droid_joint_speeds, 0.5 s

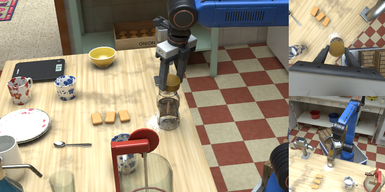R joints 50 -13 101 -9 85 -128, 518 -434 182, -4 -20 -98, -98 21 0, 64. Camera 1529 319 946, -64 -55 -54, -63 78 -5

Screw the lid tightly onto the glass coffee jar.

[0.15, 0.08, -0.06, 0.17, 0.07, -0.15, 0.57]
